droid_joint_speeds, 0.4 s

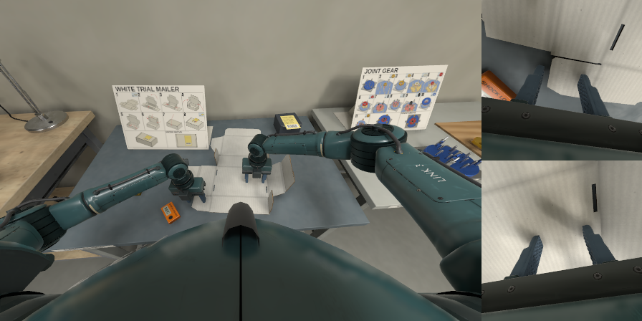R joints 74 13 -110 69 83 -63 62, 490 -62 15, 0 0 -100, -4 -100 0, 60. L joints 37 42 -64 101 55 -81 49, 395 175 20, -1 -10 -100, -4 -99 10, 50. Torso joints 478. Base. Head 0 50. Camera 104 0 602, 65 0 -76, 0 -100 0

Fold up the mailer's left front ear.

[0.00, 0.00, 0.00, -0.01, 0.01, 0.00, -0.01, 0.45, -0.02, -0.09, -0.02, -0.05, -0.06, 0.02, 0.04, 0.54, -0.001, 0.000, 0.000, 0.000, 0.00, 0.00]
